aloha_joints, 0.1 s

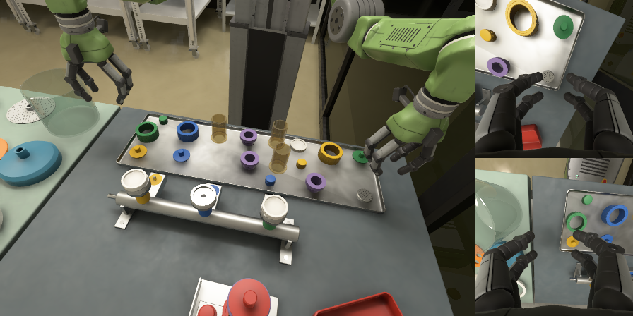R joints 15 -27 76 61 124 142 9, 442 -291 146, 0 0 -100, -19 98 0, 60, tips 18 -38 146, 18 38 146, -18 38 147, -18 -38 146. L joints 26 -15 52 75 123 144 26, 425 367 107, 0 0 -100, -33 94 0, 36, tips 18 26 147, 18 -25 147, -18 -26 147, -18 26 146. Torso joints 835. Base. Camera 852 132 518, -63 -14 -76, -27 96 4
[0.457, -0.268, 0.902, 1.302, 2.148, 2.510, 0.457, 0.28, 0.018, 0.026, 0.147, 0.018, -0.025, 0.147, -0.018, -0.026, 0.147, -0.018, 0.026, 0.146, 0.256, -0.475, 1.326, 1.070, 2.173, 2.485, 0.154, 0.47, 0.018, -0.038, 0.146, 0.018, 0.038, 0.146, -0.018, 0.038, 0.147, -0.018, -0.038, 0.146, 0.835, 0.000, 0.000, 0.000]

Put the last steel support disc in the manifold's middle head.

[0.436, -0.242, 0.898, 1.266, 2.170, 2.481, 0.361, 0.28, 0.018, 0.026, 0.147, 0.018, -0.026, 0.147, -0.018, -0.026, 0.147, -0.018, 0.026, 0.146, 0.256, -0.475, 1.326, 1.070, 2.173, 2.485, 0.154, 0.48, 0.018, -0.038, 0.146, 0.018, 0.038, 0.146, -0.018, 0.038, 0.147, -0.018, -0.039, 0.146, 0.834, 0.000, 0.000, 0.000]
